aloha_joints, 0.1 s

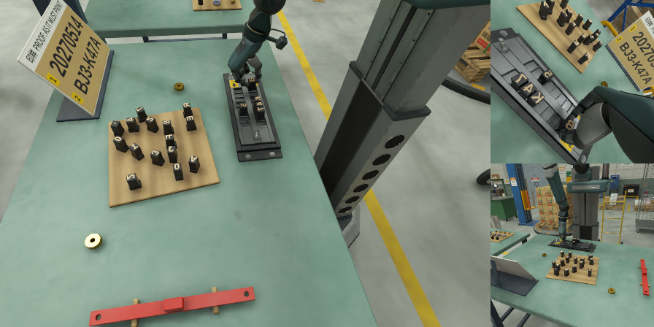R joints 22 71 132 -39 -20, 306 -94 53, -37 -8 -93, 93 -7 -36, 8, tips 15 28 124, 16 59 124, 7 44 63. Torso joints 930. Base. Camera 508 550 555, -18 -57 -80, -97 25 4
[0.377, 1.232, 2.299, -0.677, -0.350, 0.09, 0.015, 0.028, 0.124, 0.016, 0.059, 0.124, 0.007, 0.044, 0.063, 0.930, 0.000, 0.000, 0.000]

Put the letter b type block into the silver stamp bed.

[0.387, 1.246, 2.293, -0.685, -0.348, 0.00, 0.017, 0.040, 0.121, 0.018, 0.049, 0.121, 0.007, 0.045, 0.063, 0.930, 0.000, 0.000, 0.000]
